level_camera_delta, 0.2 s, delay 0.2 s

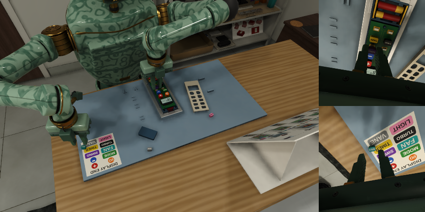R -261 603 338, 0 100 0, 100 0 7, 26. L -8 592 585, 0 100 0, 93 0 37, 15. Base. Camera 1468, 0 78 63, 100 0 0

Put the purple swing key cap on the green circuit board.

R500503499500500500500 L500502500500500500494 B500500500
